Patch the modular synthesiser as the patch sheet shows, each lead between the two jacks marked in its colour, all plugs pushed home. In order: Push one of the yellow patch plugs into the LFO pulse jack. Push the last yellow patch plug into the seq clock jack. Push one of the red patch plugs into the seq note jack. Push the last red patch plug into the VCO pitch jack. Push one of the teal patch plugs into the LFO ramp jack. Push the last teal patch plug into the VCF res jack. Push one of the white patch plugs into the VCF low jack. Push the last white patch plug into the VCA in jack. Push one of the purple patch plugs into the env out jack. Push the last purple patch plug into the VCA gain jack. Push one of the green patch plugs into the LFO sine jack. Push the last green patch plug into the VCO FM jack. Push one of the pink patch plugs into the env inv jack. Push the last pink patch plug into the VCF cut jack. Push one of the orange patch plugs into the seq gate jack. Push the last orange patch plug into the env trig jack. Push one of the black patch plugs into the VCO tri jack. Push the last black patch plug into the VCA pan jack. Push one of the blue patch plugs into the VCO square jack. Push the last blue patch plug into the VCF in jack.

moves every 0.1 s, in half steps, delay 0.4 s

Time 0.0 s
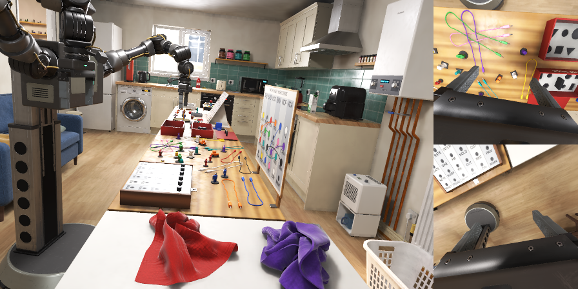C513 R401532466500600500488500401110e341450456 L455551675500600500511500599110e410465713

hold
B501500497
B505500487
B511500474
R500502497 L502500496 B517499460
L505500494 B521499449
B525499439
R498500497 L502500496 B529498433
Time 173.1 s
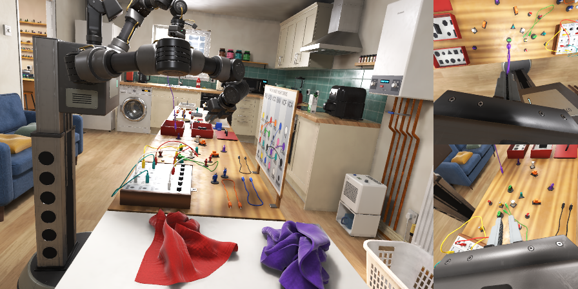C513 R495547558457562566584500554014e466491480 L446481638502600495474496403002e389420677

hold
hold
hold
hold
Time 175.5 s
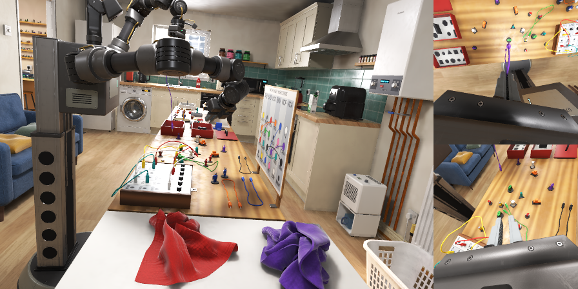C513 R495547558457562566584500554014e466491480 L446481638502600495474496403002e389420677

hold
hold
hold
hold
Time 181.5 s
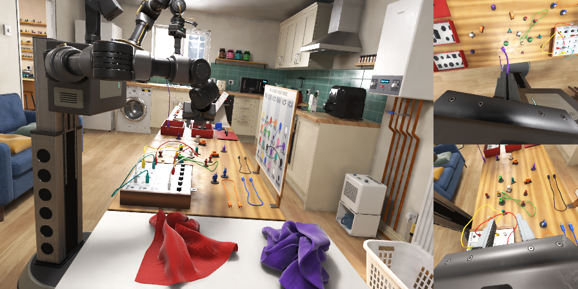C513 R483550529489562578599500513058e431501447 L449480631507600494472496404002e401423684

L537482404493510480500
L541480396491510479500
L545482391492512476500e522488436
L547480389492512476500e524490432
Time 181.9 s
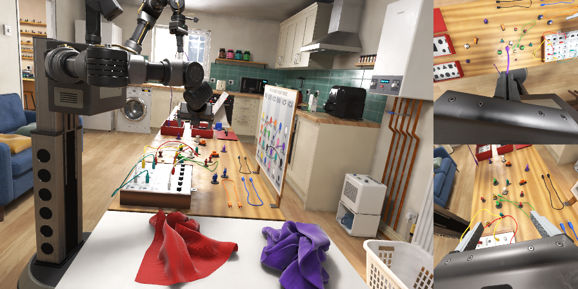C513 R483551531494562578600500508104e430503445 L455478618517598491467497406002e406422677

L547478387489512476500e535498431
L546478385489512476500e539504433
L547480387489512476500
L545480388487512477500
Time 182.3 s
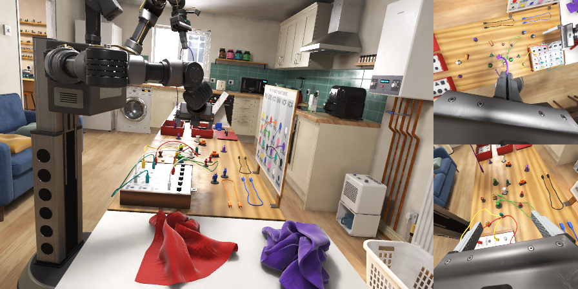C513 R483551531494562579600500508104e430503445 L463475597530594485460498409002e411419664

L544478389487510477500
L541478396489510478500
L539480403490510480500
L535482413489508483500
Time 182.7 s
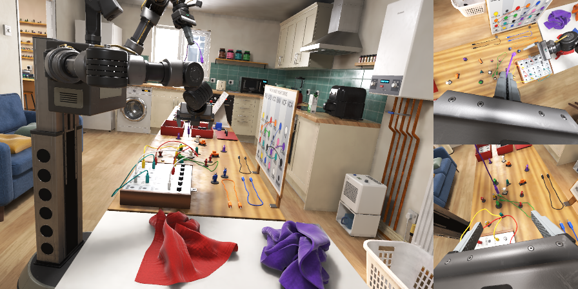C513 R483551531494562579600500508104e430503445 L472471575542587476452499412002e417420650

L531484421491508484500
L526486432492506486500
L524488442493506488500
L519488453494504489500
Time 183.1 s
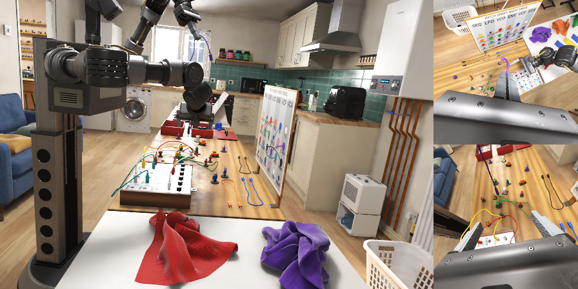C513 R483551531494562579600500508104e430503445 L480467556551580467447499415002e420422637

R500500500 L517490459494504492500
L511492469495504494500
L509496478496502495500
L504496489
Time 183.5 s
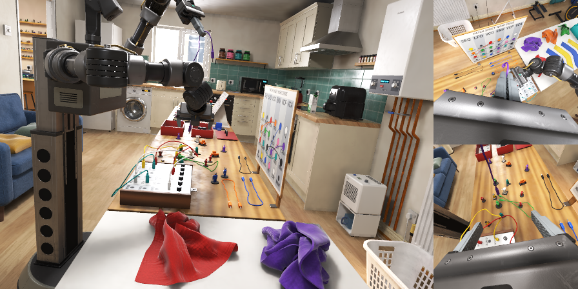C513 R483551531494562579600500508104e430503445 L484464544556574462444500417002e422423629

L500498497499500498500
hold
L498500501
hold
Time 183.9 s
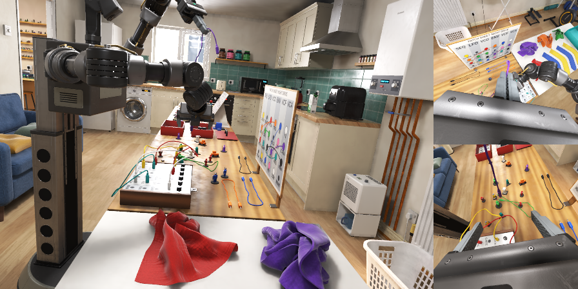C513 R483551531494562579600500508104e430503445 L486463539558571459442500418002e423425625

hold
hold
hold
hold
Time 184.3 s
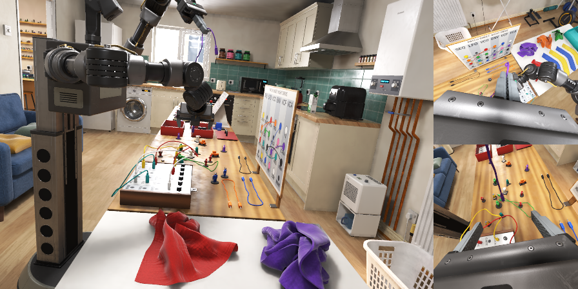C513 R483551531494562579600500508104e430503445 L486463539558571459442500418002e423424626

hold
hold
R498500514
R497502530
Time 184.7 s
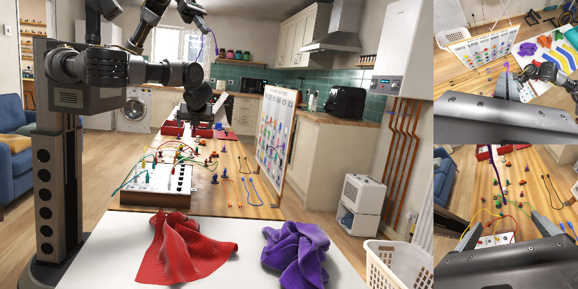C513 R483551531494562579600500508104e430503445 L486463539558571459442500418002e423424626

R496504551
R494504562
R494504565
R496504561500500500476
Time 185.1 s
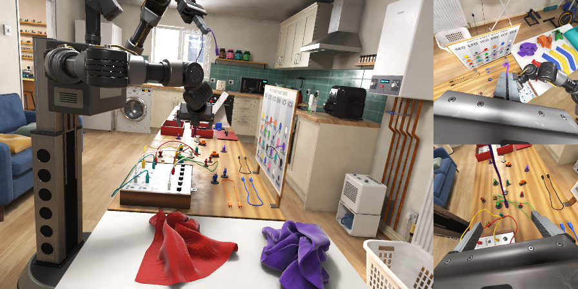C513 R483551533494562579600500508104e430503446 L486463539558571459442500418002e423424626

R495504549
R497502535
R499500518
hold
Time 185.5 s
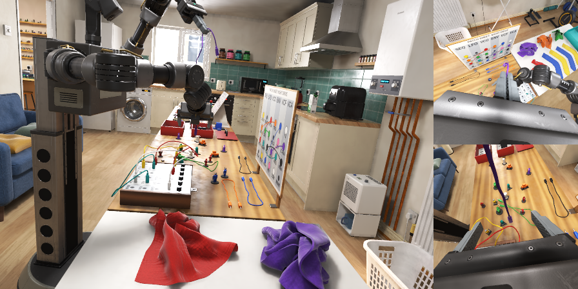C513 R482552544494562578600500508104e434505449 L486463539558571459442500418002e423424626

hold
R500500500500500500460
R498500501500500500460
R498500501500500500460
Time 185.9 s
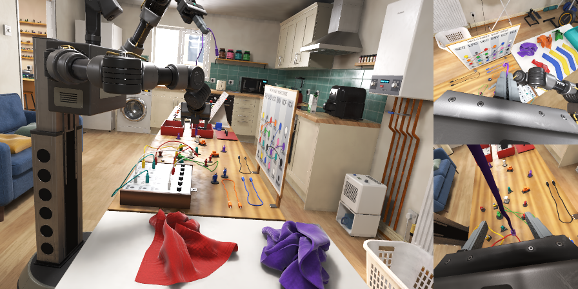C513 R481552550494562578600500508080e437506453 L486463539558571459442500418002e423424626

R498498501500500500462
hold
hold
R499502498
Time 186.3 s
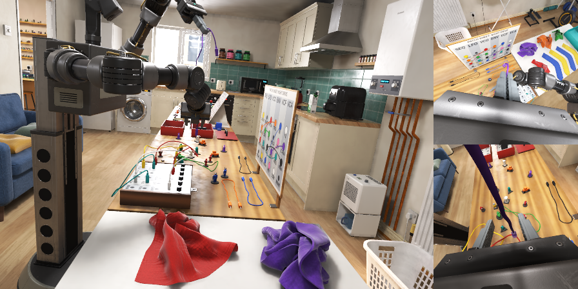C513 R481552550494562579600500508038e437506453 L486463539558571459442500418002e423424626

R500506497492500499500
R500512497482500499500
R502516499470500497500
R500522497466500498500
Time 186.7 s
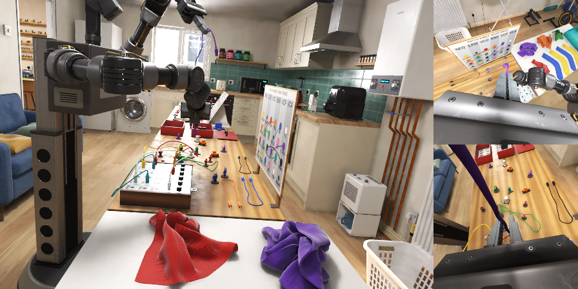C513 R481552550494562579600500508014e437506453 L486463539558571459442500418002e423424626

R499524496463500498500e526448541
R501522494465500497500e524450542
R501518494470500497500e521460537
R500512497478500497510e517476532
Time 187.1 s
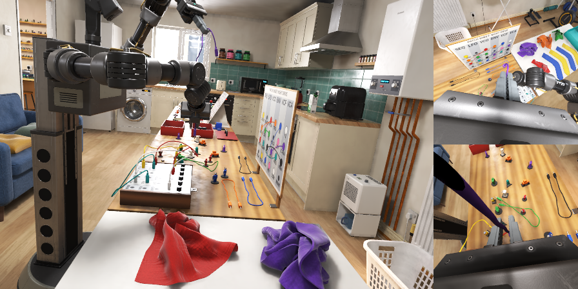C513 R481555549495573568600500508014e440501457 L486463539558571459442500418002e423424626

R499506498487500500500
R499502498
hold
hold
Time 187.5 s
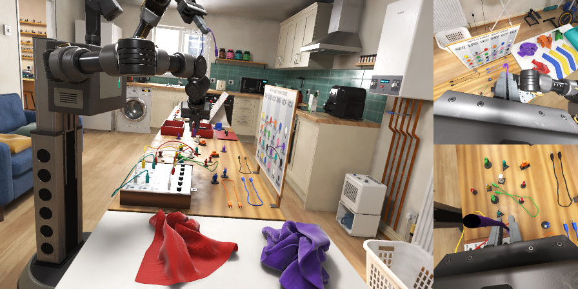C513 R481559548496585552600500508014e444494464 L486463539558571459442500418002e423425625

hold
hold
hold
R500500500
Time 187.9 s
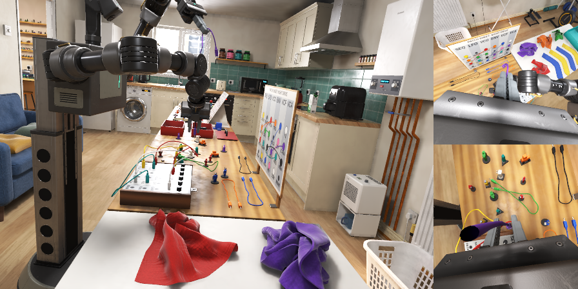C513 R481559548496587550600500508024e445493465 L486463539558571459442500418002e423425626

hold
hold
R506502495494500499500
R511504492489500498500
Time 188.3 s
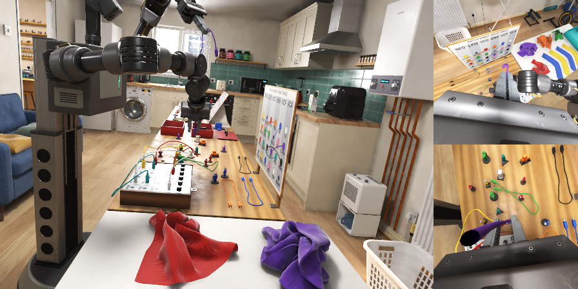C513 R481559548496586550600500508024e445493465 L486463539558571459442500418002e423425626

hold
hold
R500500500
R500500500500500500476
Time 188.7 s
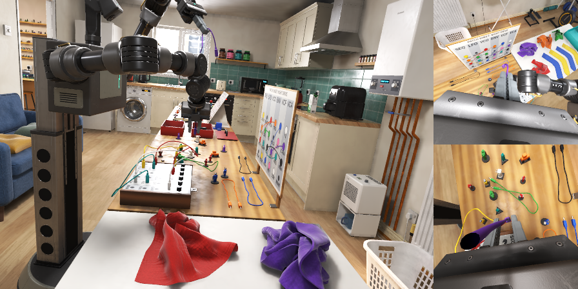C513 R482559547496588547600500508024e446492467 L486463539558571459442500418002e423425626

hold
R500500500
hold
hold
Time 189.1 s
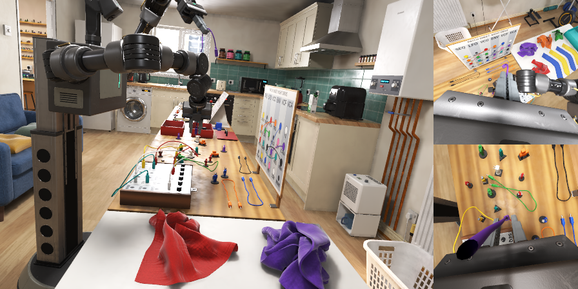C513 R483560547496589546600500508024e446491467 L486463539558571459442500418002e423425626

hold
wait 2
R492500486500494500500
R483500471500488500500 L500502500500502500500
R471500449500482500500 L500516497501506502500e505502504
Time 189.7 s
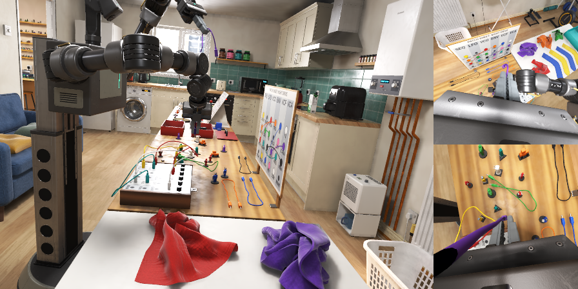C513 R483560547496589546600500508009e446491467 L486463539558571459442500418002e423425626

R462502433500478500500 L501536494504512505500e518508507
R453502418500470500500 L504562492506520508500e534518512
R447502404501466502500 L506582491508528511500
R444502397501462502500 L509602488512534513500
R441504392501462502500 L509616488515538514500
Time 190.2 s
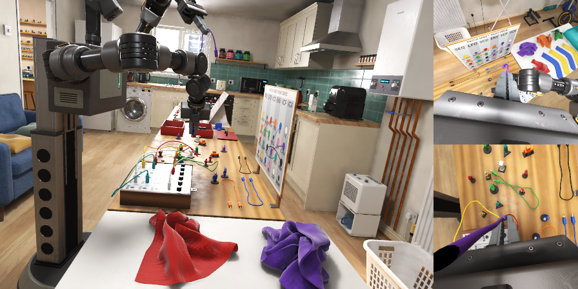C513 R479560540493589545599500516009e442491461 L486465539556571458441500420002e424425626

R438504392501462502500 L506626485515542514500
R439504393500462500500e451468462 L505628486517542512500
R444508400498464501500e458464471 L507626490518542511500
R451516409498468501500e466474478 L508618491517540509500
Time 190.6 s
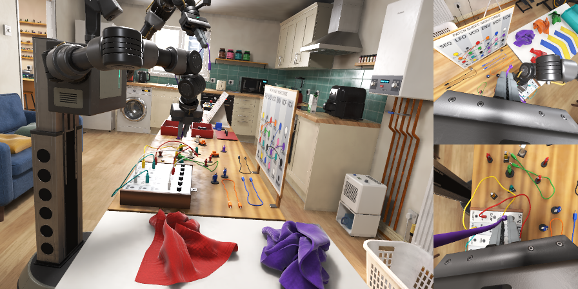C513 R469560522483588543593500538009e433489450 L488482537543578454426500432002e434432628

R459530426500474503500 L507602492515534506500
R468538441498478501500 L505586494512530506500
R479536459500484500500 L504562495510522503500
R485526471500490500500 L503544498507514502500
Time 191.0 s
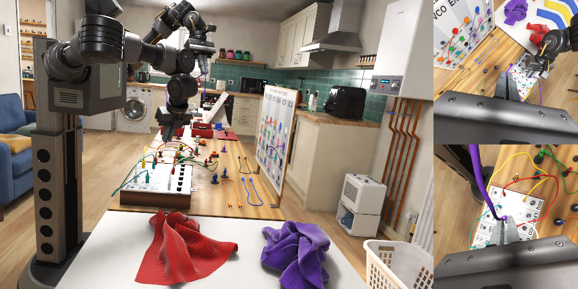C513 R458562502472588538581500559009e424485443 L489506534523586454411500455002e445443624

R491514484 L502522499503508500500
L500508500
hold
hold
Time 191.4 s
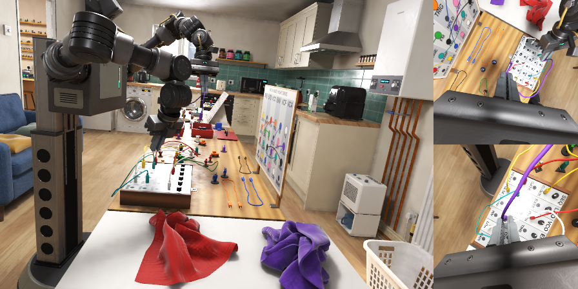C513 R452568491467588534572500569009e422487441 L490522533512590458404500473002e450450619

hold
hold
R498516501 L500516500
R498534501 L498532501
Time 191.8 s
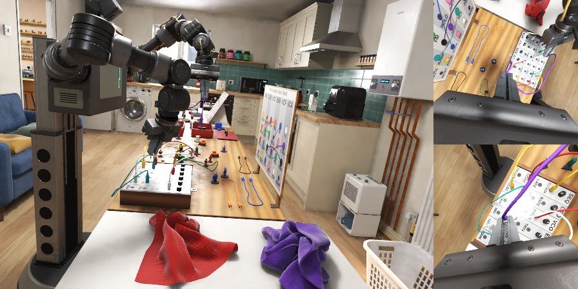C513 R452569490467588534571500570009e421487440 L490524533511590458403500475002e450451618

R498554501 L500550500
R500562500499500498500 L501554502
R500554500 L500550500
R500540500 L500536500
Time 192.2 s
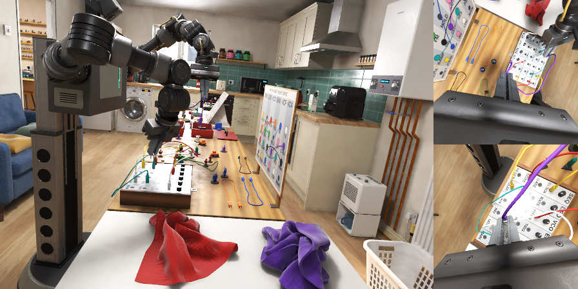C513 R451571490466588534571500570009e422489440 L490525533511590459403500475002e451453618

R500520500 L498518501
R498510501 L498508501
hold
hold
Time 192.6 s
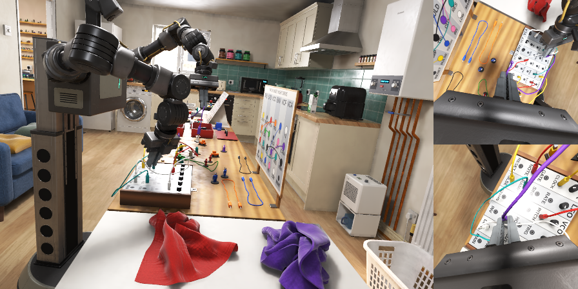C513 R451581490466588534571500570009e423494441 L490534533511590459403500475002e454456618

R500500500
hold
hold
hold
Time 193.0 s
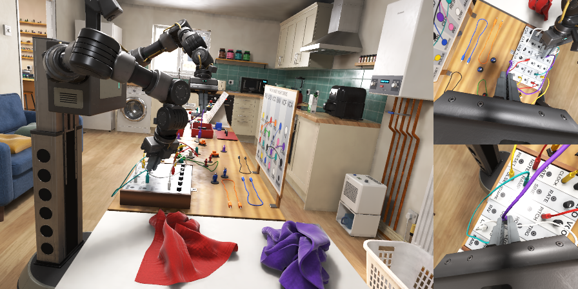C513 R451584490467588533571500570009e424495441 L490537533511590458403500475002e454458618

hold
R500498500
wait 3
R499502498
R499506498
R499510498
